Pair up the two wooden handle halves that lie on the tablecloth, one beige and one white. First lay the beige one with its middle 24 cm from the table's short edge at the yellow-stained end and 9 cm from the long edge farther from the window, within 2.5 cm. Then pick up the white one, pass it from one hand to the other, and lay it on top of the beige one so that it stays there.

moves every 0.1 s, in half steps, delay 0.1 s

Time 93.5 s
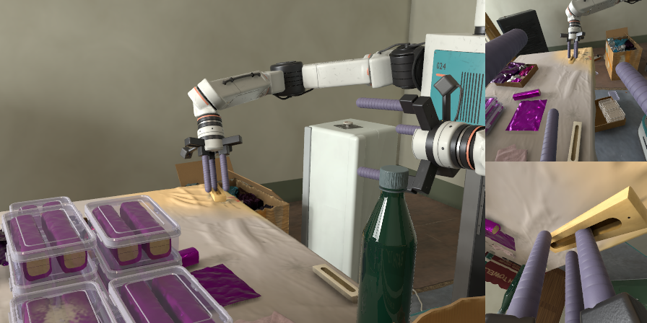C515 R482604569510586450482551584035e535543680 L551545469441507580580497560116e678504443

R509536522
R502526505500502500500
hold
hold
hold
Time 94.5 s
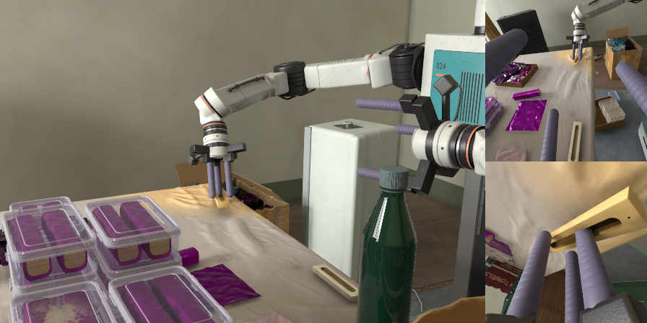C515 R483611572510586449484552584035e536545682 L551545469441507580580497560116e677504443

R500522500
R501514503499500502517
R501504503
hold
hold
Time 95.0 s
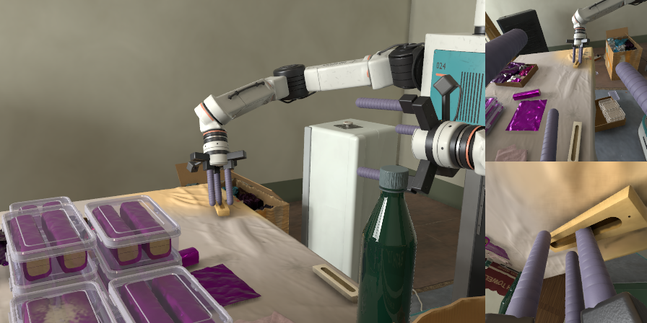C515 R483614572509585449483552584052e536547682 L551545469441507580580497560116e677504443

hold
hold
R502490501
R502470501
R502448501
R504428495e496480499
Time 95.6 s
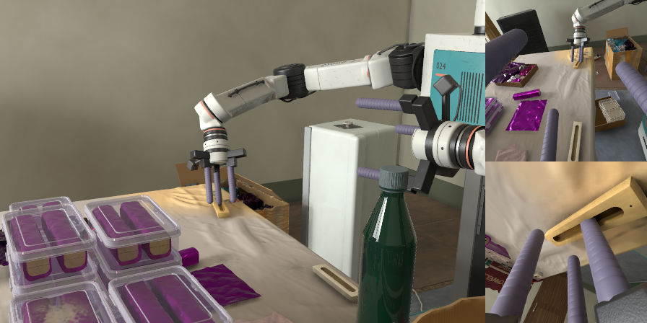C515 R483610571509585449483552584052e536545683 L551545469441507580580497560116e677504443

R517432474500498500500e489484483
R538460441501494498500e481492464
R552484417500492500500e477504450
R558496408500494500500
R558498408498494499500
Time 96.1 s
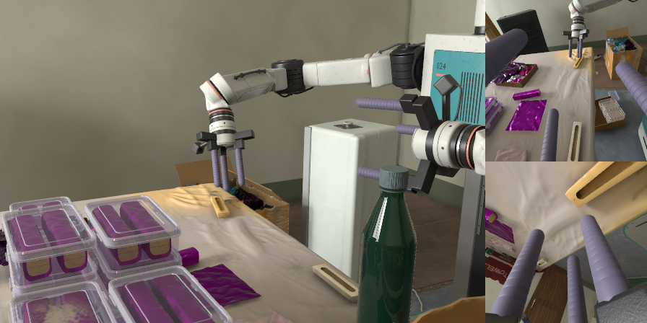C515 R492599557512586450480552583052e532543674 L551545469441507580580497560116e677504443

R557498410498492499500e479506438
R556498412498494499500e480512430
R556500412498494499500e484510431
R556502412498494499500e486506430
R557500410498494499500e488504424
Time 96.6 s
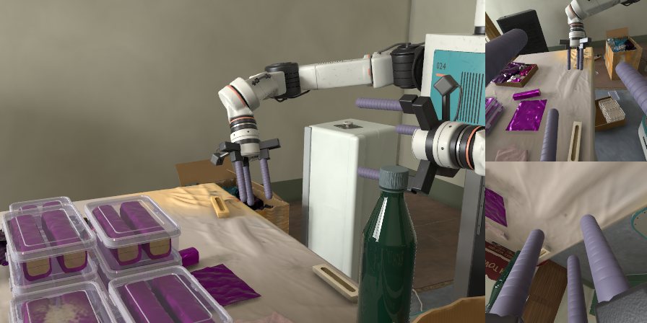C515 R507599531515585450475553581052e527544655 L551545469441507580580497560116e678504443

R554500411497494501500e492510419
R556500412497492501500e495508416
R556502412498492499500e500506415
R556500412498494499500e504506415
R556500412498494499500e509506412
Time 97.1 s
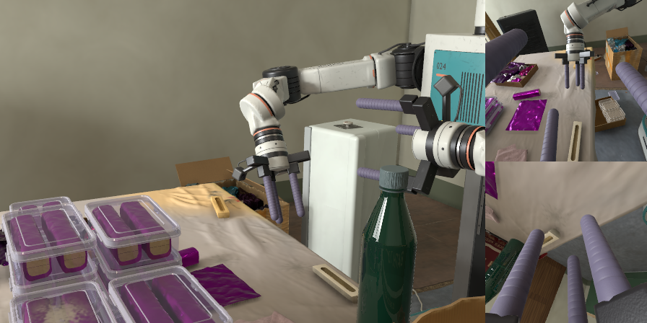C515 R523600506520585450470553579052e526545632 L551545469441507580580497560116e678504443

R556500412497494501500e514506412
R549500420497496501500e517506421
R541500436498496499500e517506432
R527500459
R512498483497498501500
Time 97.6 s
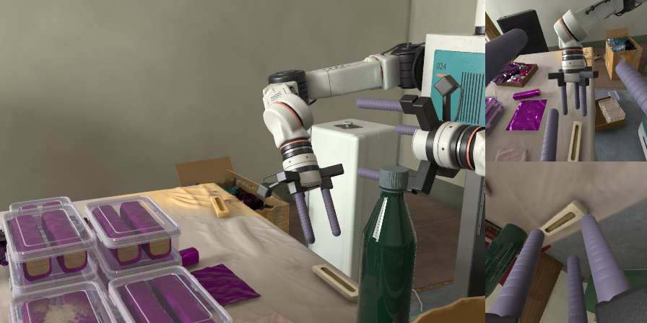C515 R536601484523584451466554577052e530546613 L551545469441507580580497560116e678504443

R503496499497500501500
hold
hold
hold
R503522497
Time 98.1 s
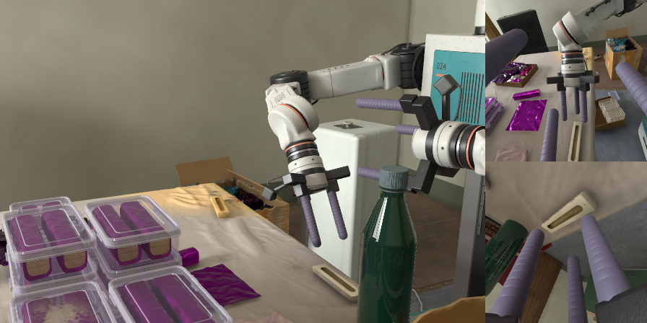C515 R537601483522584450466555576052e530546613 L551545469441507580580497560116e678504443

R505544491
R507552487e514534479
R506546489e514536484
R505538493
R506526496
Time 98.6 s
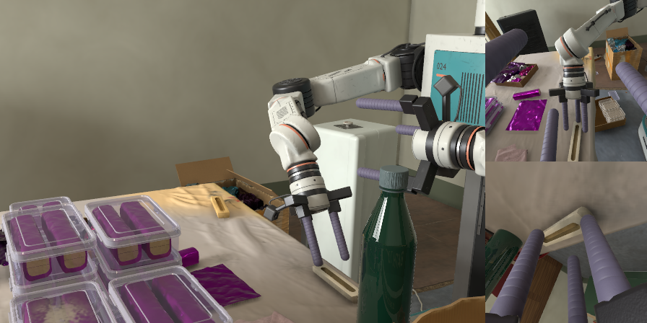C515 R538613480522584450466555577052e533552609 L551545469441507580580497560116e678504443

R503512499
hold
hold
hold
R501504503500500500480
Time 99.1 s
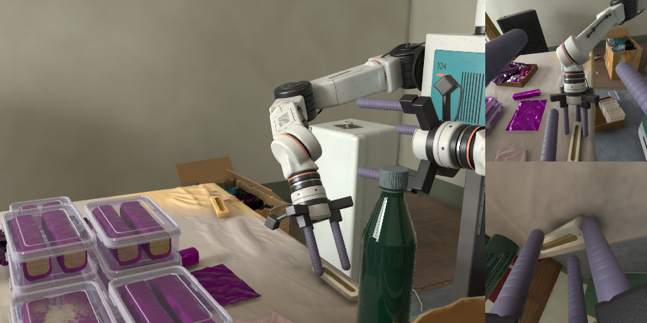C515 R538615479522584450466555576052e533553609 L551545469441507580580497560116e677504443

hold
hold
hold
R501496504 L502496507498500499490
R495478515 L494496530494504500500
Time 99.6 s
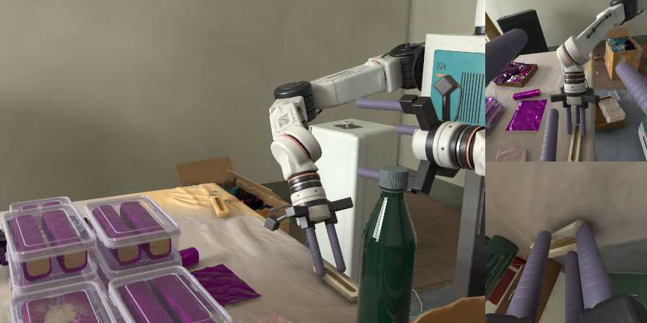C515 R538616479522584450466555577035e533553609 L551545469441507580580497560116e678504443

R483460530500502500507 L485498556489508502476
R468454555500504500500e481482548 L475502584482512502500
R459460575500506500500e480492569 L466506598476516502488
R451466585499506497500e481490578 L459514600471518503500
R450474588501506498500e485488579 L454522596471518503492
